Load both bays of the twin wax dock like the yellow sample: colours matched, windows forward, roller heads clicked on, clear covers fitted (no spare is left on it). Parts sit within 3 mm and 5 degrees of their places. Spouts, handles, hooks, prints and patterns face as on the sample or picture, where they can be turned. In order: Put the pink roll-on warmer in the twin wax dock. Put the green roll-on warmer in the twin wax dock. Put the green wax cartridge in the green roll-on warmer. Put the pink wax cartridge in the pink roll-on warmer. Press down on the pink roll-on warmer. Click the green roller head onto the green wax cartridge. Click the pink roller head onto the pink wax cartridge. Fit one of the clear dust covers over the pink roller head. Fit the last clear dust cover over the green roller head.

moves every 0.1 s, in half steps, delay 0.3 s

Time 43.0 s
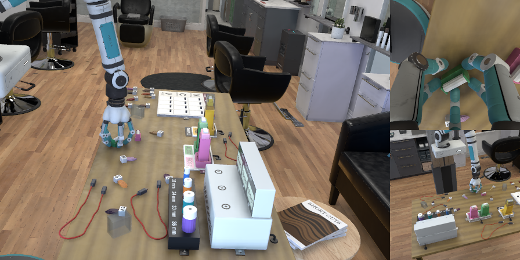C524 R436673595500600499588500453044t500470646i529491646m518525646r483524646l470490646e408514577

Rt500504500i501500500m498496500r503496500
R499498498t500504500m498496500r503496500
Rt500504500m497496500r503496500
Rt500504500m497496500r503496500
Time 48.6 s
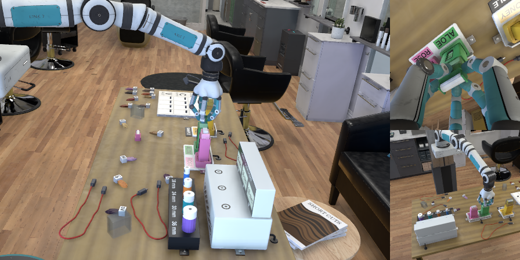C524 R518640592497600500600503506017t500479646i526494645m506513643r494513644l472492645e427548562

Rt500499500i500500499m501500500r500500499
R497500497i500500499m500501499r500501499l500500499
R497498497t500498499i502500499m502502499r499502499l498499499
R497496497t500492500i507497501m507508501r493508501l493498500
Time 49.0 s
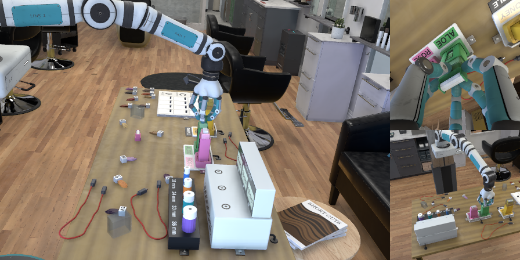C524 R518640592497600500600503506021t500477646i528493645m508514644r493514644l470491646e427547562

R497492497t500487500i512494501m512514502r488514502l488495501
R497482497t500490501i509495502m511512503r488512503l491496502
R496468499t500495500i504497501l496498501
R492448500
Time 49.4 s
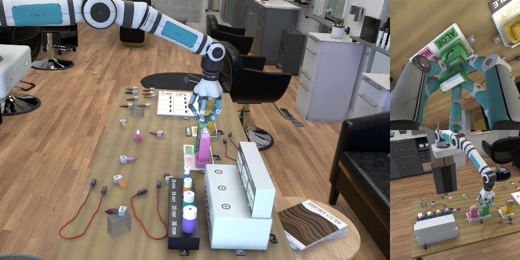C524 R518640592497600499600503506037t500469646i533491645m513521644r488521645l464489645e427546562

R483436502i498500500l502501500
R461448509i497501500l503501500
R436472515i497501500l503501500
R421488519i497501500l503501500
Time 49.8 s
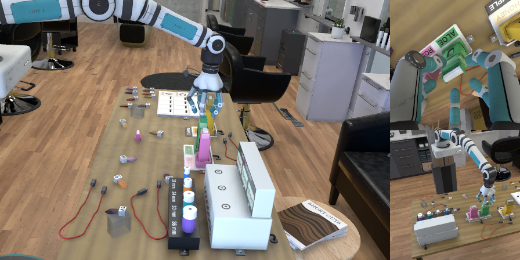C524 R517630593497600500600503506054t500464646i537488646m520528646r480528647l460487646e425537562

R410502523l503501500
R403518525500500500500l503501500
R401526527500500498500l503501500
R401532527
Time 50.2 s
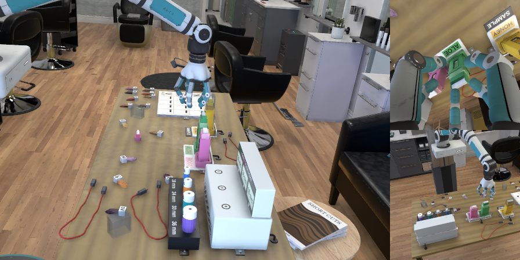C524 R500627598497600500600503506054t500464646i534489646m520528646r480528647l464488646e417518564

R403536525
R407542524
R410548523500500500500
R414556522
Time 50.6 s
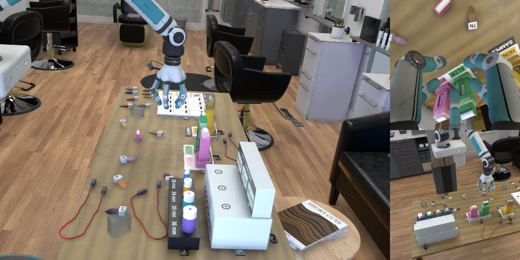C524 R479634604499600500600501506054t500464646i534489646m520528646r480528647l466489646e408508568

R423566520
R438572517502498499500
R458572510
R474562504
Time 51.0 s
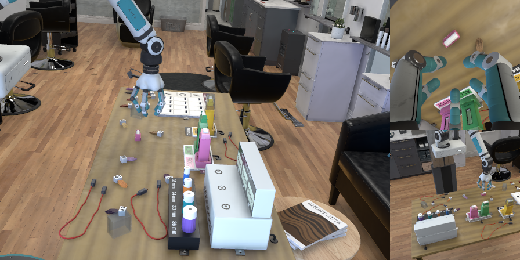C524 R460647609499600499600501506054t500464646i533489646m520528646r480528647l466489646e405507574

R487544501
R494524499500500498500
R497508497
hold
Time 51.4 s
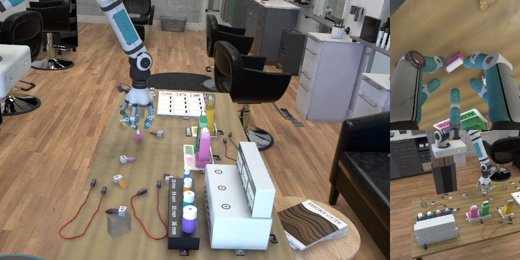C524 R454661612499600500600501507054t500464646i533489646m520528646r480528647l466489646e407514578

R499498498
hold
R500500498
R500504500500494500500
R498508500500492500500
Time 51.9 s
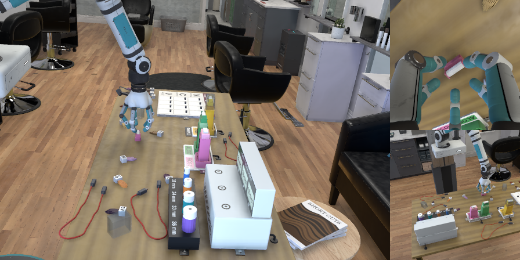C524 R454663611500600500600500507054t500464646i533489646m520528646r480528647l466489646e407515579

R499510498500494500500
R499516498500496500500
R499528498
R499536498
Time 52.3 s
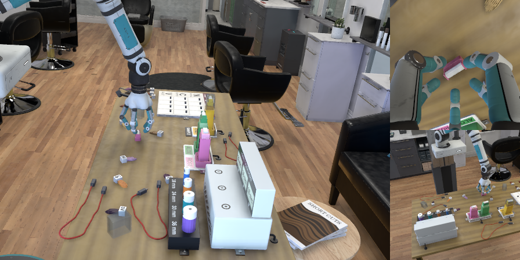C524 R454665612500600500599500511054t500464646i533489646m520528646r480528647l466489646e408517579

R499530498
R499518498
R499506498
hold
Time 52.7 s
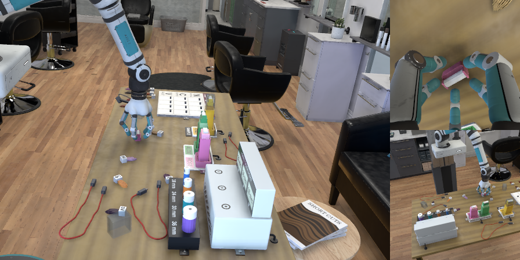C524 R454672612500600500599500512054t500464646i533489646m520528646r480528647l466489646e410522581

Rm500499500r500499500
Rt500504500i496501500m498497500r502496500l504501500
Rm498496500r503496500
Rt500504500i496501500m497496500r503496500l504501500
Rt500504500i496501500m497496500r503496500l504501500
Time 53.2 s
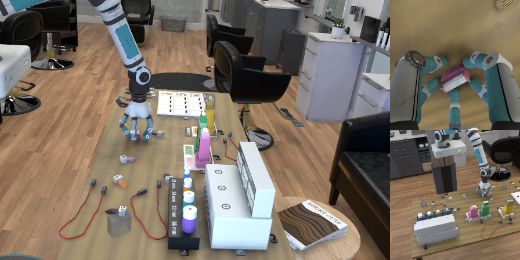C524 R454673611500600500599500512052t500465646i533489646m520527646r480527647l467489646e410523581

Rt500504500i496501500m497496500r503496500l504501500
Rt500504500i496501500m497496500r503496500l504501500
Rt500504500i501500500m497496500r503496500l499500500
Rt500504500i501500500m497496500r503496500l499500500
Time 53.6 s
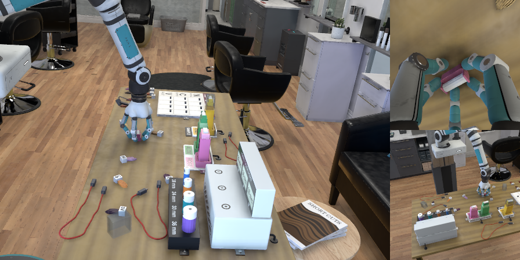C524 R454673611500600500599500512041t500471646i529491647m517523646r484522647l471491647e410523581

Rt500504500m497496500r503496500
Rt500504501m497496500r503496500
Rt500504501m497496500r503495500
Rt500505500m497496500r503495500
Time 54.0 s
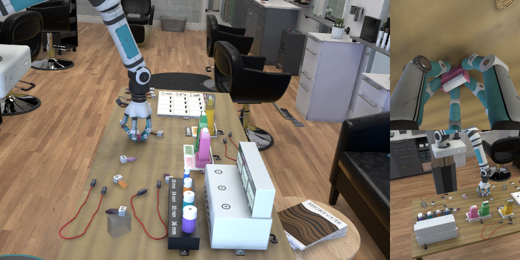C524 R454673611500600500599500512031t500475646i530491647m513518647r487518647l470491647e410523581

Rt500502500m497496500r502497500
Rt500508495i489503495m494491494r507491493l511503495
Rt500517490i476507488m487481485r514481484l524507488
Rt500525484i467510480m481474476r519473475l533510480
R498488500m484476479r515475479
